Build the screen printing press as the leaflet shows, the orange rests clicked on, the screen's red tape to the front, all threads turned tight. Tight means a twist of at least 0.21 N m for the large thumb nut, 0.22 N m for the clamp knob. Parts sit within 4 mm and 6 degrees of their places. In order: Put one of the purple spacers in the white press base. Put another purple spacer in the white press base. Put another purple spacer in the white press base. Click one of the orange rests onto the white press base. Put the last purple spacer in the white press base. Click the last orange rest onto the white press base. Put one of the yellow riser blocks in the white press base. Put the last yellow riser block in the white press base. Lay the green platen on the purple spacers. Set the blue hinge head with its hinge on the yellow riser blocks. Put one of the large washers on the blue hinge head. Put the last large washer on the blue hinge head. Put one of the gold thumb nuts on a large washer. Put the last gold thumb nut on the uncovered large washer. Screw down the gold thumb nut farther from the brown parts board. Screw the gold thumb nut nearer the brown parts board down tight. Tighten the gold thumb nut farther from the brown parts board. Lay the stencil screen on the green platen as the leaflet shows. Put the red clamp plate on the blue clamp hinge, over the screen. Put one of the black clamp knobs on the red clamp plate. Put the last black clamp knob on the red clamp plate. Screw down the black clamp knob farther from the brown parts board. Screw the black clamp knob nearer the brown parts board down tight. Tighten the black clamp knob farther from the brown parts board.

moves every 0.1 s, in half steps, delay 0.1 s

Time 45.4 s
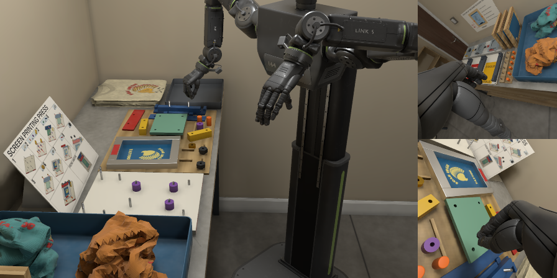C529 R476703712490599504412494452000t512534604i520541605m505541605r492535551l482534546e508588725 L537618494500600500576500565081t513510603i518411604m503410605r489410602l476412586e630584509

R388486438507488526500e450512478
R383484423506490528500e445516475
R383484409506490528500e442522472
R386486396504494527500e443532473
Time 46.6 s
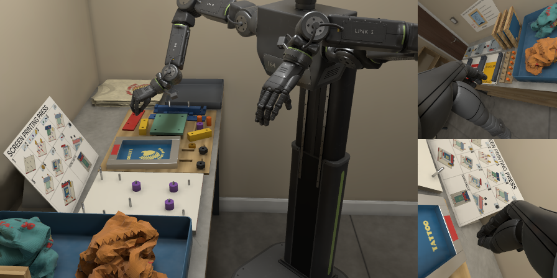C529 R427698660462592510417471453000t512534604i520541605m505541605r492535551l482534546e484607713 L537618493500600500576500565081t513510603i518411604m503410605r489410602l476412586e630584509

R487490435494518484500e499560497
R493488451492518479500e507554504
R498486466492516476500e513552506
R504484479492514476500e519544512
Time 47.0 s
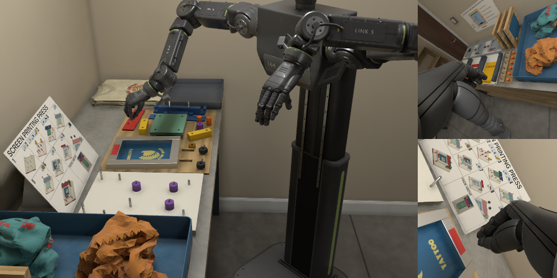C529 R426697651475596510409480463000t512534604i520541605m505541605r492535551l482534546e485617712 L537618493500600500576500565081t513510603i518411604m503410605r489410602l476412586e630584509

R505478489491512477500e522540514
R506476499491510477500e525536516
R507474504490508479500e527530517
R505474510490506482500e527524517
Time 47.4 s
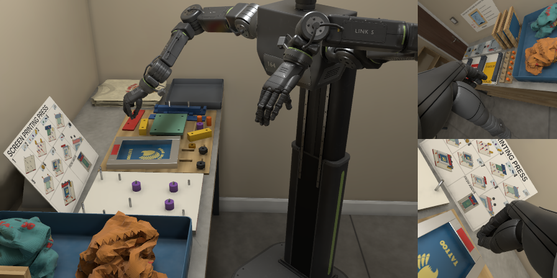C529 R427693649490599506405492470000t512534604i520541605m505541605r492535551l482534546e489623715 L537618493500600500576500565081t513510603i518411604m503410605r489410602l476412586e630584509

R505476510491504485500e522518514
R504478512491502487500
R505480510495502490500
R504484509495502492500
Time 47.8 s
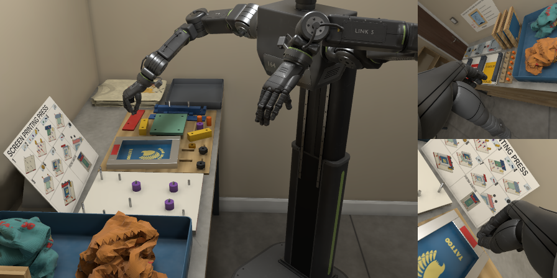C529 R428690651498600501404499472000t512534604i520541605m505541605r492535551l482534546e493626717 L537618493500600500576500565081t513510603i518411604m503410605r489410602l476412586e630584509

hold
R502494504
hold
hold
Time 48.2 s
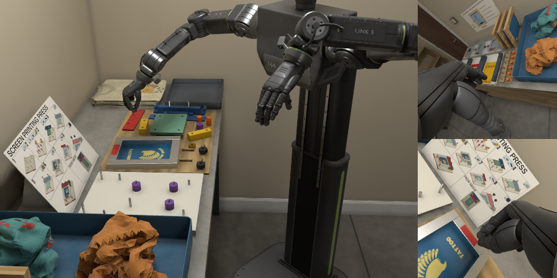C529 R428689652500600500404500473000t512534604i520541605m505541605r492535551l482534546e493627718 L537618493500600500576500565081t513510603i518411604m503410605r489410602l476412586e630584509

hold
Rt500501499i500501500m500502500
Rt500490500i502512501m500513501r500500502l500500501
R502496501t500479500i501521501m501520500l501499503
R502494501t500477500i501524500m500523500l500499503
Ri499517499r500500502l500499502
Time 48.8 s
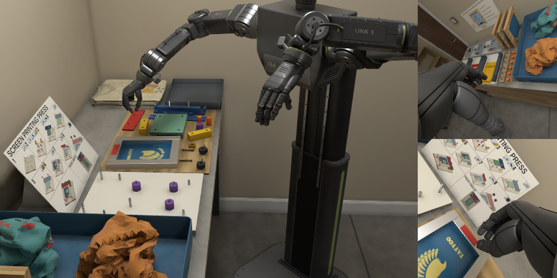C529 R428688652500600500404500473023t512521605i521556606m506557606r492535553l482533548e494627718 L537618493500600500576500565081t513510603i518411604m503410605r489410602l476412586e630584509

R504494500t500493500i499508499l500500501
Rm500503500
R507498504r500499501
R523510524500498500500
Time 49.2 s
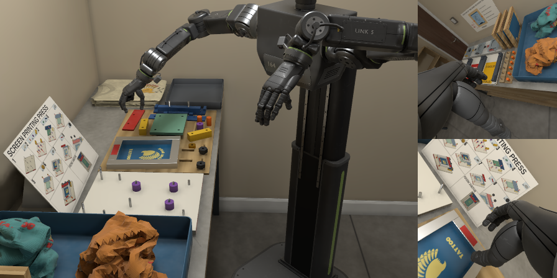C529 R428688652500600500404500473046t512510605i520568605m505568605r492535554l482533550e494627718 L537618493500600500576500565081t513510603i518411604m503410605r489410602l476412586e630584509

R547526549500496500500
R572542577500494500500r500500501e619570540
R590552597500492500500e658586534
R599556608500492500500e682592519
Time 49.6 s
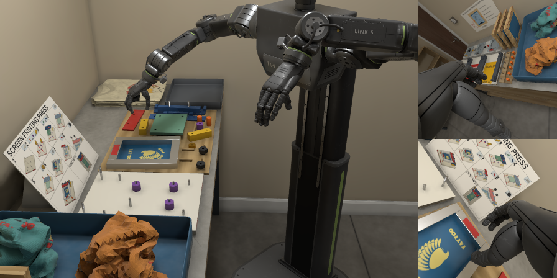C529 R436693660500600500405500470046t512510605i520568605m505569605r492534555l482533550e512638724 L537618493500600500576500565081t513510603i518411604m503410605r489410602l476412586e630584509

R603560610500492500500e688584499
R602562608500492500500e681568480
R602562608502492501500e669552465
R602562608502492501500e658540453
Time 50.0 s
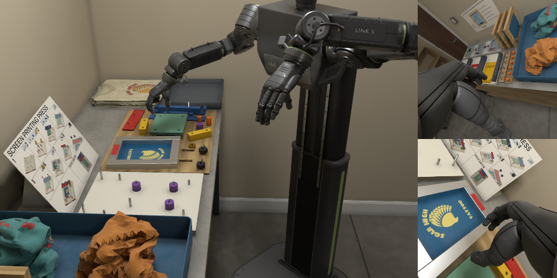C529 R453703679500600499406500465046t512510605i520568605m505569605r492534556l482533550e544651722 L537618494500600500576500565081t513510603i518411604m503410605r489410602l476412586e630584509

R604562609502492501500e640534444
R604564609501492498500e621530437
R602562608501492498500e595510451
R596558599500492500500e569490473
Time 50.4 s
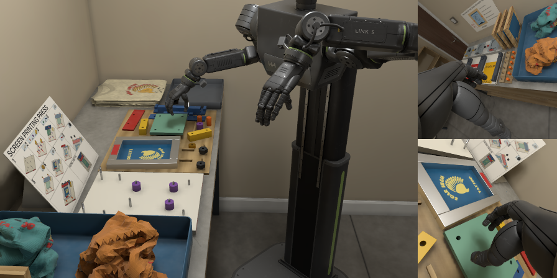C529 R469713695500600499408500462046t512510605i520568605m506569605r492534556l482533550e562655715 L537618493500600500576500565081t513510603i518411604m503410605r489410602l476412586e630584509

R585552590502492501500
R569542575
R552532559503496499500
R531520537
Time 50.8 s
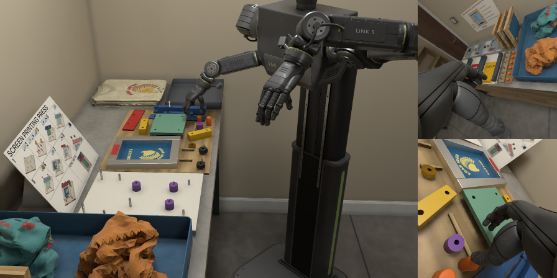C529 R485723712500600499410499457046t512510605i520568605m506569605r492534556l482533550e573652711 L537618493500600500576500565081t513510603i518411604m503410605r489410602l476412586e630584509

R515508517500498500500
R504502505
hold
hold
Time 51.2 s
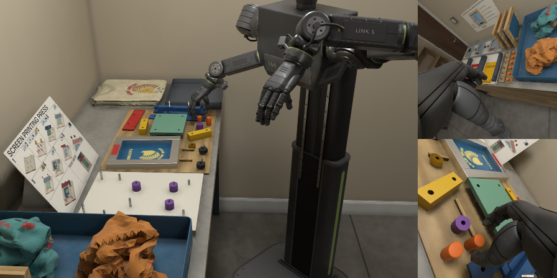C529 R488725715500600500410499456046t512510605i520568605m505569605r492534556l482533550e574652711 L537618493500600500576500565081t513510603i518411604m503410605r489410602l476412586e630584509

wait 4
R497502501
hold
R500500500
hold
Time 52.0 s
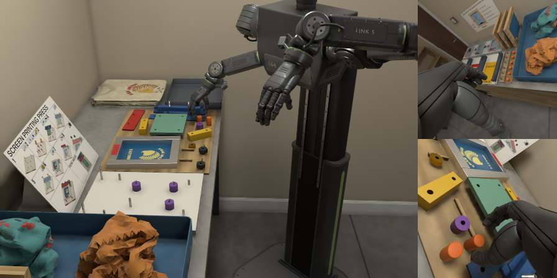C529 R488725715500600500410500456046t512510605i520568605m506569605r492534556l482533550e573652711 L537618493500600500576500565081t513510603i518411604m503410605r489410602l476412586e630584509

hold
hold
R499518502501500498500t500505500i500495500m500495500
R499534502
R499540502t500505500i500495500m500495500
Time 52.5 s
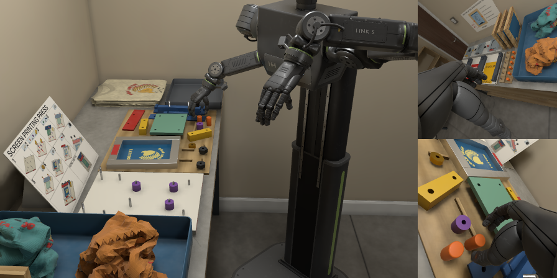C529 R488727715500600500410500456039t512513605i520565605m505565605r492534556l482533550e572653711 L537618493500600500576500565081t513510603i518411604m503410605r489410602l476412586e630584509

R499534502t500504500i500495500m500495500
R500520500t500504500i500495500m500495500
Rt500504500i500495500m500495500
R502502501t500505500i500495500m500495500
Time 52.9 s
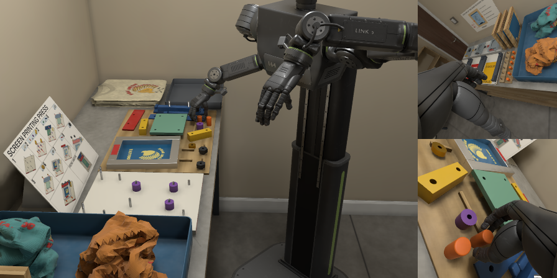C529 R488732716500600500410500456028t513518605i520559605m505559605r492534556l482533550e571655710 L537618493500600500576500565081t513510603i518411604m503410605r489410602l476412586e630584509

Rt500505500i500495500m500495500
Rt500505500i500495500m500495500
Rt500505500i500494500m500494500
Rt500505500i500494500m500494500
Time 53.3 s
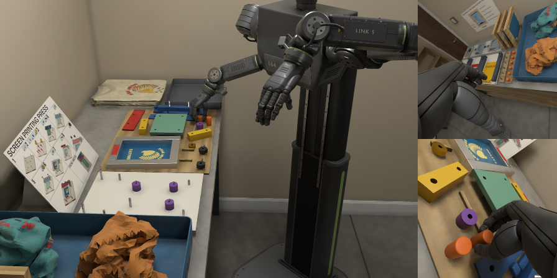C529 R488732716500600500410500456018t513523605i520553606m505553606r492534556l482533550e571655710 L537618493500600500576500565081t513510603i518411604m503410605r489410602l476412586e630584509

Rt500502499i500499499m500499499
Rt501510497i499497498m500497498r500500499
Rt501517495i499494498m499494497r500500497l500500498
Rt502520493i498491497m499491496l501500498
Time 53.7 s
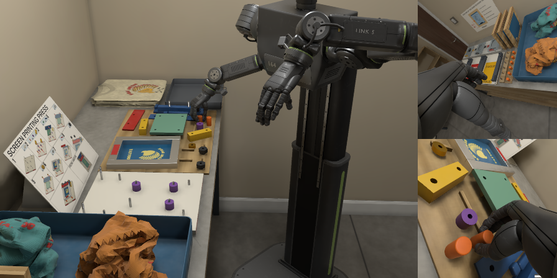C529 R488732716500600500410500456016t513524605i520552605m506553605r492534555l482533550e571655710 L537618493500600500576500565081t513510603i518411604m503410605r489410602l476412586e630584509

Rt502518494
R500500500i498490497m500490496r500500498l501500498
Rr500500498
R499482497r500500498l500500498
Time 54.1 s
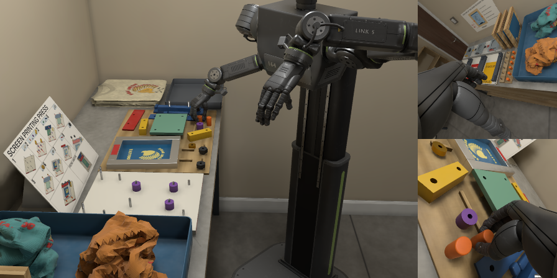C529 R488732716500600500410500456014t513525604i520552605m505552605r492534552l483533547e571655710 L537618493500600500576500565081t513510603i518411604m503410605r489410602l476412586e630584509

R497450493
R487430468500498500500t501518494r500500498l500500498
R471430427500494500500
R458450388500492500500
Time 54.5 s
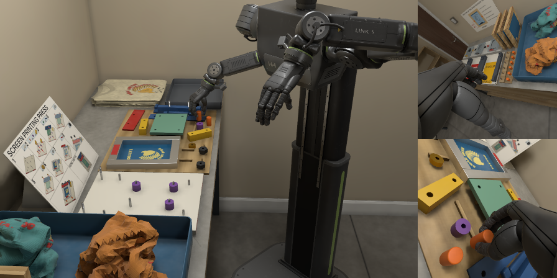C529 R486722710501600500411501455014t513525604i520552606m505552605r492534550l482533545e573652712 L537618494500600500576500565081t513510603i518411604m503410605r489410602l476412586e630584509

R450474362500490500500r500501498l500501499e475538484
R450490352499490502500e467560467
R453496347499490502500
R460498347499492502500e454560464
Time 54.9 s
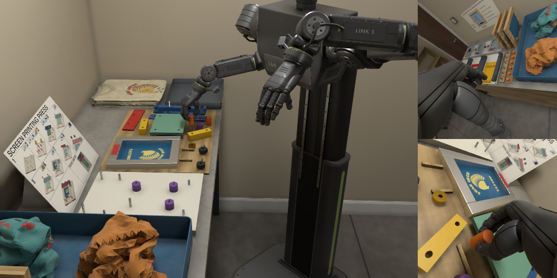C529 R477719686500600501413501450014t513525604i520552606m505552605r492535548l482534544e568660707 L537618493500600500576500565081t513510603i518411604m503410605r489410602l476412586e630584509

R468498345498490499500e444548476
R477498343498490499500r499501499l500501499e440544476
R484500343499490502500e445552456
R491500343499490502500e445554448
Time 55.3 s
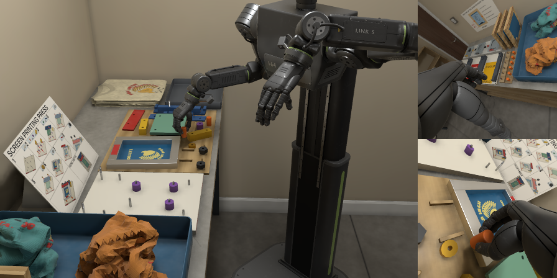C529 R472719658501600501416501445014t513525604i520552606m505552605r491535547l482535543e558669702 L537618493500600500576500565081t513510603i518411604m503410605r489410602l476412586e630584509

R498498342499490502500e448554441
R506498342498490499500e441546444
R513498342498490499500e443542437
R521498345498490499500e440536438
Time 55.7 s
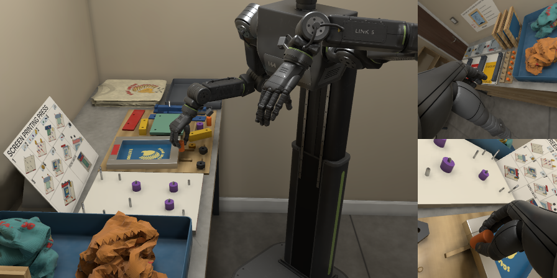C529 R472719630500600501419501441014t513525604i520552606m505552605r491535547l482535543e548678691 L537618493500600500576500565081t513510603i518411604m503410605r489410602l476412586e630584509

R528498345499490502500e440534434
R532498352499490502500e447528431
R534500365497490501500e449524432
R530506389498492499500e456516443
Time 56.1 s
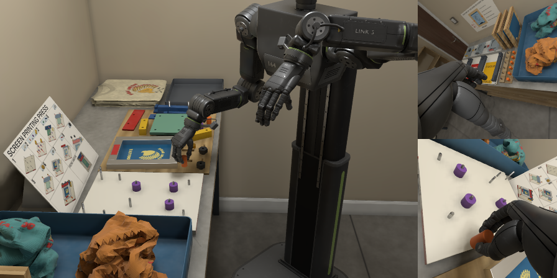C529 R476719607500600501422500437014t513525604i520552606m505552605r491535547l482535543e541682682 L537618493500600500576500565081t513510603i518411604m503410605r489410602l476412586e630584509

R524518421498494499500e465510459
R517520451e476504478
hold
R503506495
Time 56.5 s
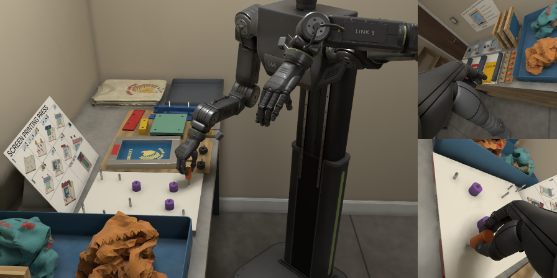C529 R480722593500600501424500435014t513525604i520552606m505552605r491535547l482535543e534684674 L537619493500600500576500565081t513510603i518411604m503410605r489410602l476412586e630584509

hold
hold
hold
hold
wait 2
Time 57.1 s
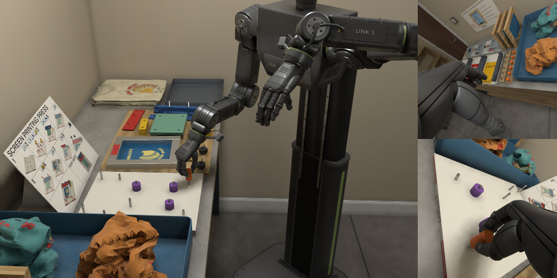C529 R480722593500600500425500434014t513525604i520552606m505552605r491535547l482535543e534684674 L537618493500600500576500565081t513510603i518411604m503410605r489410602l476412586e630584509

R501498506
hold
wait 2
R498506503
R498512503
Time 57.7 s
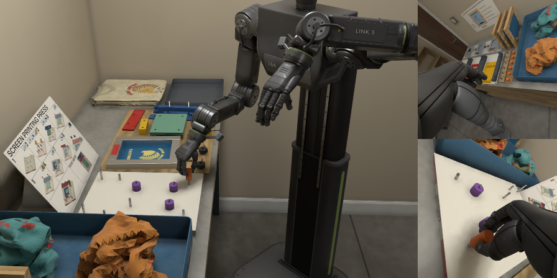C529 R480722593500600500425500434014t513525604i520552606m505552605r491535547l482535543e534684674 L537618493500600500576500565081t513510603i518411604m503410605r489410602l476412586e630584509

R498518503
R501522503
R501524503
R501522503
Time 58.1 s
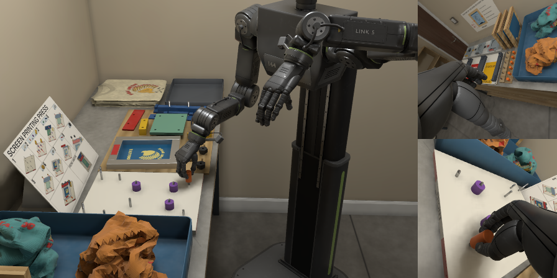C529 R480725593500600500425500434014t513525604i520552606m505552605r491535547l482535543e534684674 L537618493500600500576500565081t513510603i518411604m503410605r489410602l476412586e630584509

R501514503t500517495r500501500
hold
hold
hold
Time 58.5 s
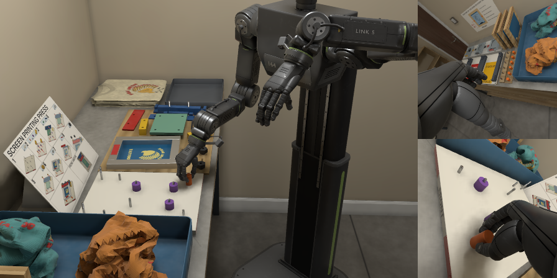C529 R480728593500600500425500434015t512524605i519551605m505552605r491536547l482535543e535684674 L537618493500600500576500565081t513510603i518411604m503410605r489410602l476412586e630584509

R501500503t502523492i499489496m499489495
R501506503t505534483i498483492m499483491l500500501
R501510503t506540477i497480490m499479488
R501516503t507541477i495480491m498478488
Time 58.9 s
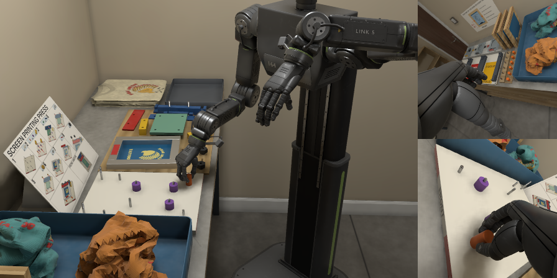C529 R480728593500600500425500434013t511525604i522549605m507552605r491536547l482535543e535684674 L537618493500600500576500565081t513510603i518411604m503410605r489410602l476412586e630584509

R501520503l500500499
R498522503i498479490
R498526503t508540476
hold
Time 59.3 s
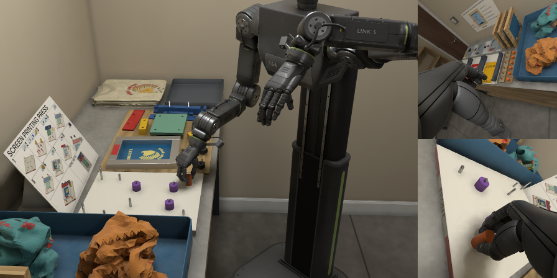C529 R480729593499600500425499434012t511525604i520550605m504552605r491536547l481535543e534684674 L538618493500600500576500565081t513510603i518411604m503410605r489410602l476412586e630584509

R498526503
R498526503
hold
R498528506
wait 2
R497500501501500498500t506533485i498485494m500484493
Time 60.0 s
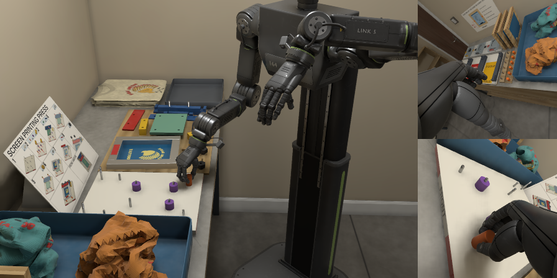C529 R480729593499600499425499434012t511525604i520549605m504551604r491536547l481535542e535684674 L538618494500600500576500565081t513510603i518411604m503410605r489410602l476412586e630584509

R501498503t502512497i499495498m500494498
Rt500499500i499501500m500500499
R501500503t500499500i499502500m500501500
R502498504t500499499i499502500m500502500
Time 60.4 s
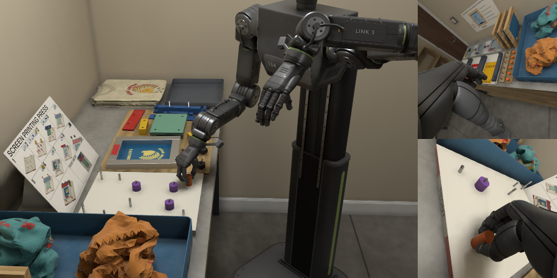C529 R480729593500600500425500434016t511522604i520550605m504552604r491536547l481535542e535685674 L537619493500600500576500565081t513510603i518411604m503410605r489410602l476412586e630584509

R502496504t500499499i500502500m500502500
Rt500496500i500506500m500506500r500499501l500500501
R500492504t501491500i500513500m500513500r500500503l501498502
R494472520500496500500t502487500i500517500m500516500r500499504l500499503
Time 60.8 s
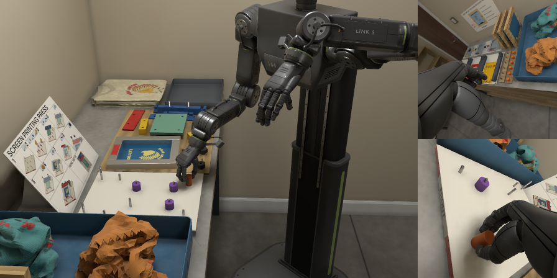C529 R480728593500600500425500434024t511520604i520555605m504557605r491536548l481535543e535684674 L537618493500600500576500565081t513510603i518411604m503410605r489410602l476412586e630584509

R488454542500492500500t502488500i500515500m501513500l501498503
R477458585500484500500r500498504l501499504
R469478623498478499500r500499504l501500503
R467492649498472499500r500499503
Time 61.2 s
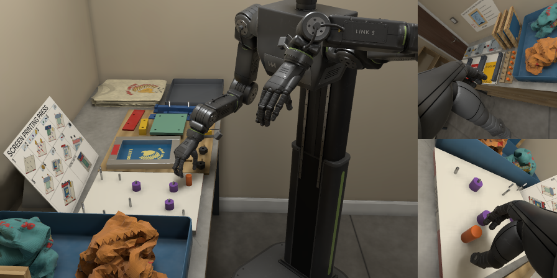C529 R478722602500600500429500430053t513507604i520572605m505572605r491534553l482532547e531680687 L537619493500600500576500565081t513510603i518411604m503410605r489410602l476412586e630584509

R467498659501470498500l500500502
R475498662500468500500r500500501
R483498660500468500500t500500501
R493496659500468500500
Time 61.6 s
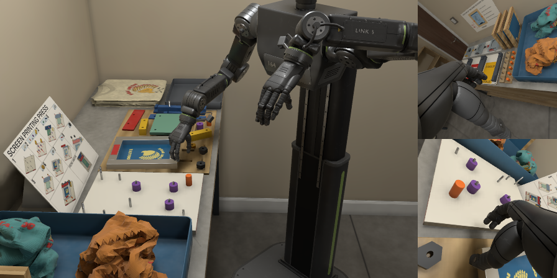C529 R473722629500600500443500418054t513506604i520573605m505573605r491534555l482533550e523660714 L537618494500600500576500565081t513510603i518411604m503410605r489410602l476412586e630584509

R502496658501470498500
R509496643501472498500e434328562
R511500628501476498500e484390540
R515500621503478499500e564468529
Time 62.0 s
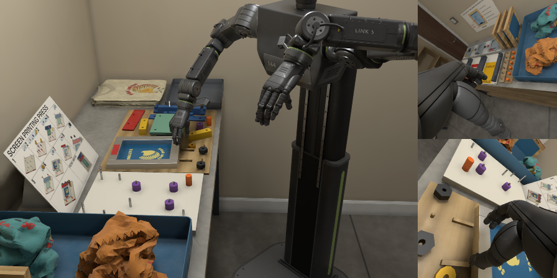C529 R473721656501600500459500409054t513506605i520573605m505573605r491534555l482533550e514631727 L537618494500600500576500565081t513510603i518411604m503410605r489410602l476412586e630584509

R525500632502474501500e635526522
R541496644500470500500e662554506
R553496652497468501500e655560487
R559498649498470499500e629560473
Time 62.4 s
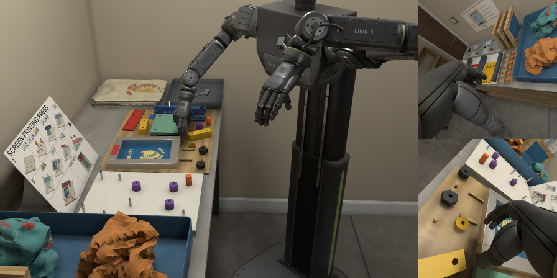C529 R476721675500600501471501404054t513506605i520573605m505573605r491534555l482533550e531635730 L537618493500600500576500565081t513510603i518411604m503410605r489410602l476412586e630584509

R559502635498472499500e597556467
R556512614499476497500e562540473
R542528579499482497500e527530479
R529540547
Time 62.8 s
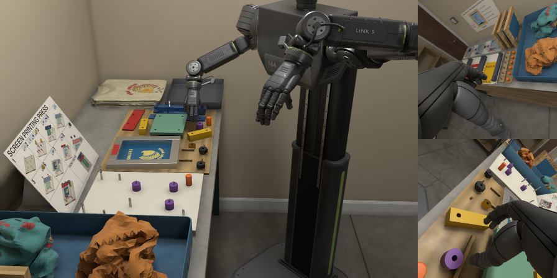C529 R486722702500600500489500401054t513506605i520573605m505573605r491534555l482533550e551645725 L537618493500600500576500565081t513510603i518411604m503410605r489410602l476412586e630584509

R515532521501494498500
hold
hold
hold
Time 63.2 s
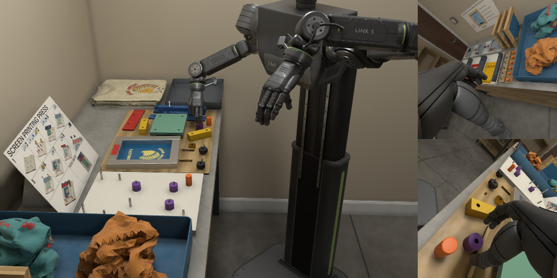C529 R488726706500600500493500400054t513506605i520573605m505573605r491534555l482533550e551647723 L537618494500600500576500565081t513510603i518411604m503410605r489410602l476412586e630584509

R503500499
hold
hold
hold
R503500499
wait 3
R499518497t500502500i500495501m500496501
R498536496t500503500i500494501m500495501
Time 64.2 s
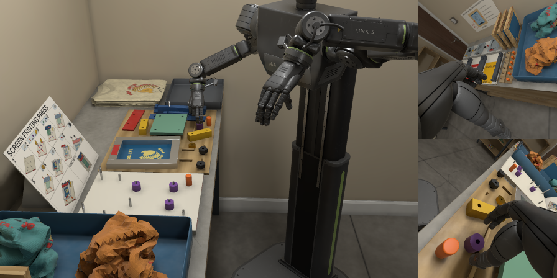C529 R489727705501600500493500400054t513506605i520573605m505572605r491534555l482533550e551647723 L537618493500600500576500565081t513510603i518411604m503410605r489410602l476412586e630584509

R497542498i500495500m500495500
R498536499t500503500i500495500m500495500
R500522500t500503500i500495500m500495500
Rt500504500i500495500m500495500
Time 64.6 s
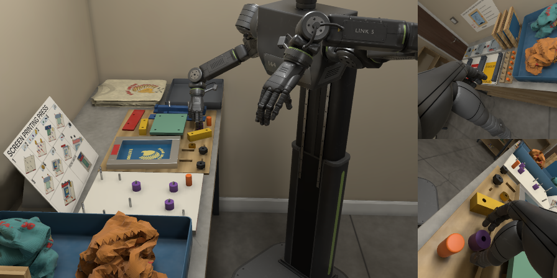C529 R488733705501600500493500400044t513509605i520565606m505566605r491534555l482533550e548651721 L537618493500600500576500565081t513510603i518411604m503410605r489410602l476412586e630584509

Rt500504500i500494500m500495500
Rt500504500i500494500m500495500
Rt500505500i500494500m500495500
Rt500505500i500494500m500495500
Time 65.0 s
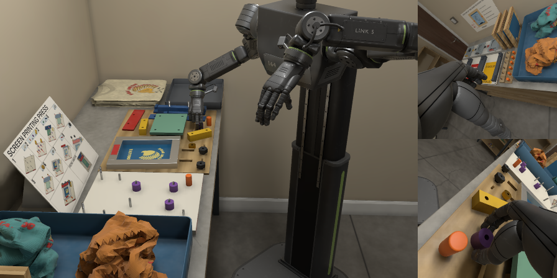C529 R488734705501600500493500400032t513514605i520558606m505559605r491534555l482533550e548651721 L537618493500600500576500565081t513510603i518411604m503410605r489410602l476412586e630584509

Rt500506500i500494500m500495500
Rt500506500i500494500m500495500
Rt500501500i500499500m500494500
Rt500507499i499496499m500498499
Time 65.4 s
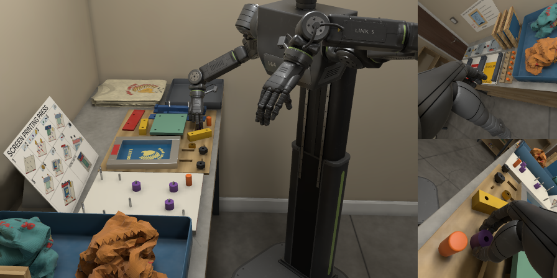C529 R488734705501600500493500400023t513517605i520553606m505554606r491534555l482533550e548651721 L537618493500600500576500565081t513510603i518411604m503410605r489410602l476412586e630584509

Rt501516496i499493497m500495497r500500498l500500499
Rt502522494i499490497m499493496l501500498
Ri499490497m499492496r500500497
Rt502521494i498489496m500490496l501501498
